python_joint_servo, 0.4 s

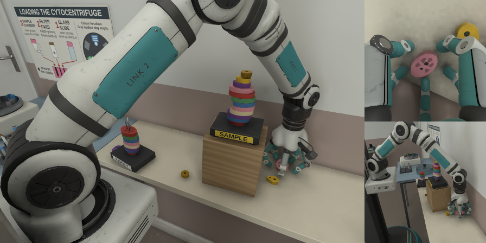R joints 34 45 90 0 44 -106, 559 -331 19, 2 -1 -100, 32 95 0, 65, tips 0 -41 147, 39 -12 147, 24 33 147, -24 33 146, -39 -12 147. Torso joints 637. Camera -78 -296 523, 76 40 -51, 45 -89 -3
arm.servo_j([0.590, 0.783, 1.563, 0.008, 0.776, -1.846])
arm.gripper.move(0.065)
arm.move_thumb(0.000, -0.041, 0.147)
arm.move_index(0.039, -0.012, 0.147)
arm.move_middle(0.024, 0.033, 0.147)
arm.move_ring(-0.024, 0.033, 0.146)
arm.move_little(-0.039, -0.012, 0.147)
torso.move(0.637)

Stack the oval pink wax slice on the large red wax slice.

arm.servo_j([0.590, 0.789, 1.564, 0.008, 0.768, -1.846])
arm.gripper.move(0.061)
arm.move_thumb(0.000, -0.037, 0.147)
arm.move_index(0.035, -0.012, 0.147)
arm.move_middle(0.022, 0.031, 0.147)
arm.move_ring(-0.023, 0.031, 0.146)
arm.move_little(-0.036, -0.012, 0.147)
